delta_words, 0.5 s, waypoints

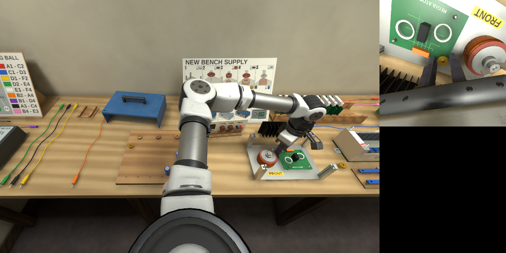R 374 567 384, 0 100 0, -80 0 -59, 26. Base. Head 0 48. Camera 608, 0 74 67, 100 0 0

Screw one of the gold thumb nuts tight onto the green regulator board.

R right 0 ccw 64 B500500500
